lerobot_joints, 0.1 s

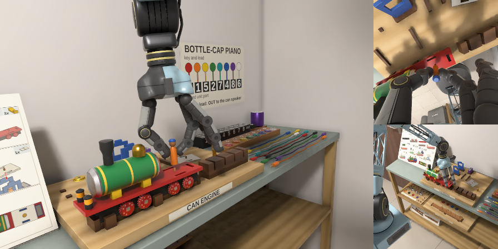R joints -45 50 -44 107 45 45 89, 684 119 129, -2 -5 -100, -39 -92 6, 9, tips 0 -17 175, 30 100 174, 0 15 177, -30 95 176. Torso joints 596. Camera 229 402 280, 80 -57 -19, -59 -81 -6
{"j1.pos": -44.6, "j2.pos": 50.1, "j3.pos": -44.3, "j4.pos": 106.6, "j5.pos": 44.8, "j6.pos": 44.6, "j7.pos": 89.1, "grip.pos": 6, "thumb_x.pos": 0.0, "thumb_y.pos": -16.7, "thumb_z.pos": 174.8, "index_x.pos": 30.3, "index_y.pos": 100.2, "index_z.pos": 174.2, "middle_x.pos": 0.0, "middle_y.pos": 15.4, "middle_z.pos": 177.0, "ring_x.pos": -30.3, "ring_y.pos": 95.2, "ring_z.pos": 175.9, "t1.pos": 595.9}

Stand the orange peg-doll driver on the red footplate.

{"j1.pos": -43.8, "j2.pos": 50.1, "j3.pos": -43.5, "j4.pos": 106.8, "j5.pos": 45.8, "j6.pos": 43.6, "j7.pos": 88.1, "grip.pos": 0, "thumb_x.pos": 0.0, "thumb_y.pos": 7.8, "thumb_z.pos": 162.7, "index_x.pos": 30.3, "index_y.pos": 97.5, "index_z.pos": 175.1, "middle_x.pos": 0.0, "middle_y.pos": -23.4, "middle_z.pos": 154.5, "ring_x.pos": -30.3, "ring_y.pos": 94.8, "ring_z.pos": 176.0, "t1.pos": 595.9}
